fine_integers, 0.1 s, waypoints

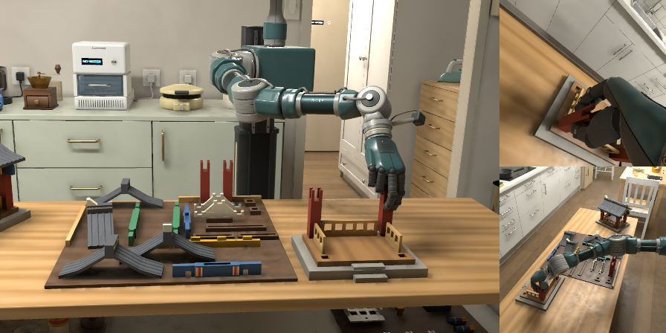R 747 9 111, -1 0 -100, 98 -21 -1, 19, tips 15 29 124, 24 62 125, 6 63 125, -11 43 56, -22 42 51. Base. Camera 1736 -652 480, -92 32 -25, 32 95 3
74690,938,11123,-24454,-19692,146,1920,1546,2862,12411,2372,6248,12532,619,6318,12462,-1052,4297,5602,-2213,4165,5078,0,0,0

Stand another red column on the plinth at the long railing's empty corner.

74690,938,10123,-24625,-19561,146,479,1733,4287,12004,2276,5454,12273,591,5809,12259,-981,4238,5582,-2123,4034,5187,12,-96,5
